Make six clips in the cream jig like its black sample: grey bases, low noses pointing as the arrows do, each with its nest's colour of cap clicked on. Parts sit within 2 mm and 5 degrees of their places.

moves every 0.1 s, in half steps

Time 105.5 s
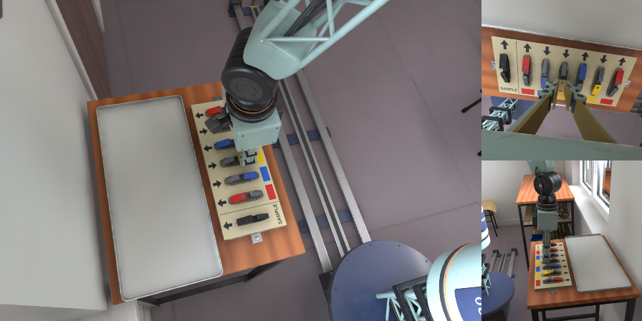C566 R528689337510599503475500597015e565498311

R500492500
hold
hold
hold
R500504500
R500508500
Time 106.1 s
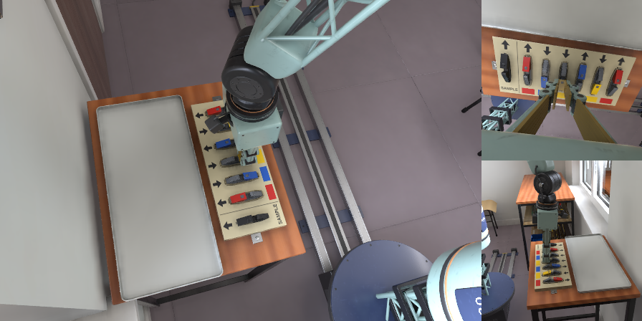C566 R528688336510599503475500597015e565497311

R500508500
R500504500500500500512
hold
hold
hold
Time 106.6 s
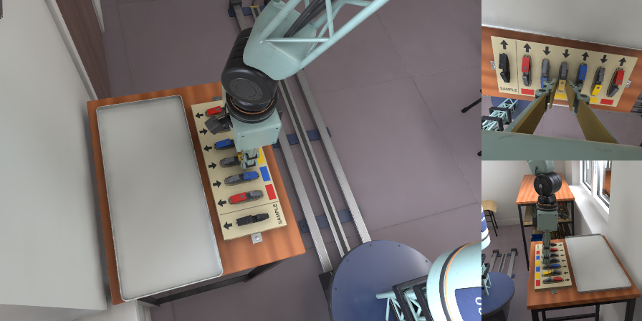C566 R528689336510599503475500597028e565498311

hold
hold
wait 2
R500484500
R500466500
R506440498
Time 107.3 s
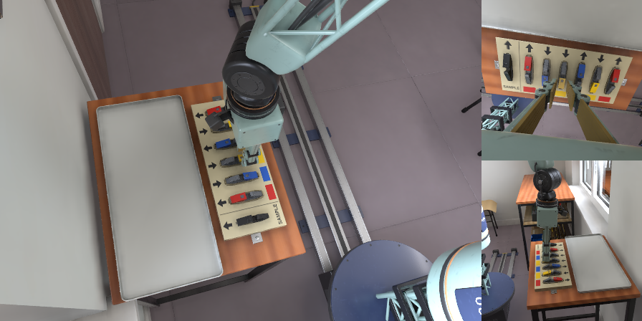C566 R529684336510599503474500597028e567495310

R516422493
R529410484
R539410480498500500522
R543424478498500498500
R543440478
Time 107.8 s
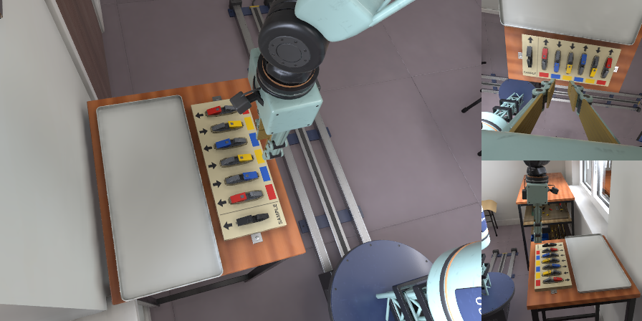C566 R538661332508600503474499597044e582477303

R533462482
R523478489
hold
hold
hold
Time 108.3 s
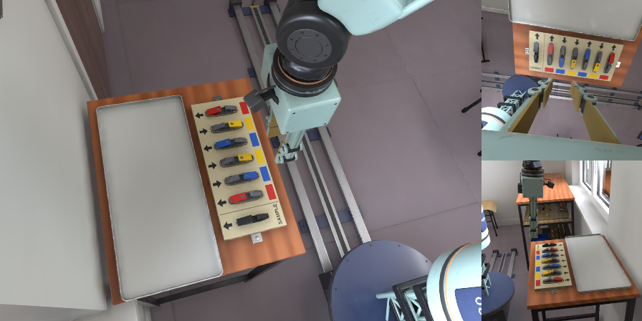C566 R542657330510600503474500597050e587472300

R500500500
hold
hold
hold
hold
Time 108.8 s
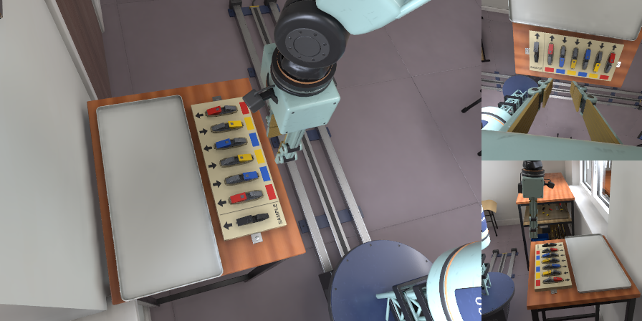C566 R542657330510599502475500597050e587472300

hold
hold
hold
hold
hold
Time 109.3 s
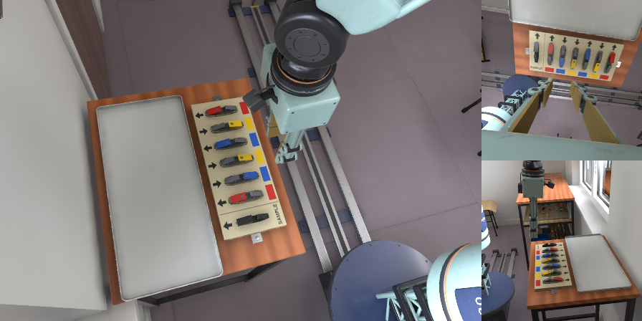C566 R542657330510599502475500597050e587472300

done
